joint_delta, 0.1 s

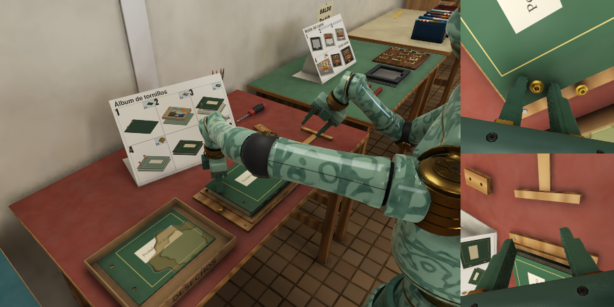R joints 41 21 -26 121 78 -140 -10, 524 -174 953, 51 8 -85, -84 -16 -52, 54. L joints 99 18 -114 51 131 -86 104, 631 197 877, -1 0 -100, -75 66 0, 26. Torso joints 300. Base. Camera 61 764 1554, 55 -61 -57, -75 -66 -3

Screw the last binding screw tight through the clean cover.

R501500500501502498502500 L526508464526525516609500 B500500500
